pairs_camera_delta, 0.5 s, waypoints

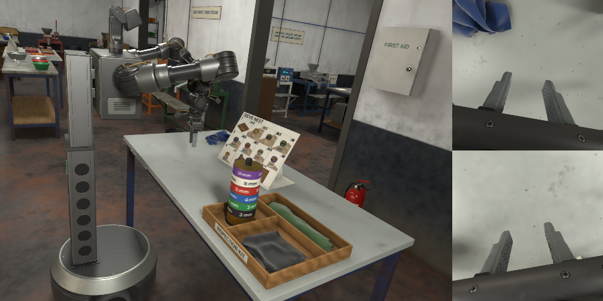R -166 -39 1587, -12 93 34, -31 -36 88, 47. L -146 -172 1897, -12 93 34, -10 33 -94, 46. Base. Camera 654, 12 -93 -34

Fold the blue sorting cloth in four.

R: position x=+0 y=+0 z=+0 rotation rx=+0.0 ry=+0.0 rz=-0.1 | L: position x=+40 y=+19 z=+41 rotation rx=-4.5 ry=+34.0 rz=+12.2 | base forward=+0 left=+0 turn_left=+0.0
